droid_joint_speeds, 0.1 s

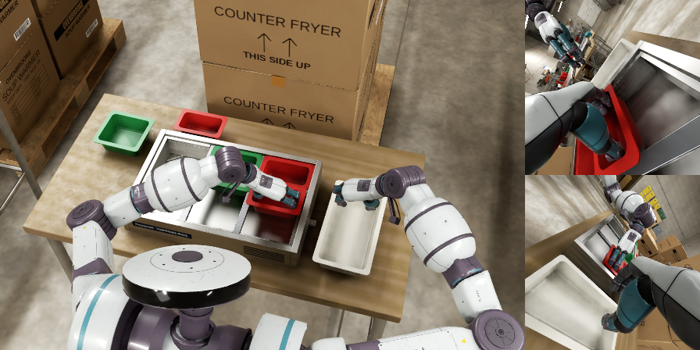R joints 105 67 -73 107 106 -60 -59, 705 -271 186, 33 -1 -95, 3 100 1, 53, tips 21 21 153, 30 95 155, 6 95 154. L joints 85 35 -58 108 68 -65 -34, 724 -10 91, 37 1 -93, -3 100 0, 92, tips 19 -9 156, 32 -126 152, 7 -118 158. Torso joints 437. Base. Camera -391 -318 1678, 59 18 -78, 28 -96 -2

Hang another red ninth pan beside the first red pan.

[0.00, 0.00, 0.00, 0.00, 0.00, 0.00, 0.00, 0.55, 0.000, 0.000, 0.000, 0.000, 0.000, 0.000, 0.000, 0.000, 0.000, -0.01, -0.02, -0.01, 0.00, -0.03, 0.01, 0.01, 0.00, 0.000, 0.000, 0.000, 0.000, 0.000, 0.000, 0.000, 0.000, 0.000, 0.000, 0.000, 0.000, 0.00]
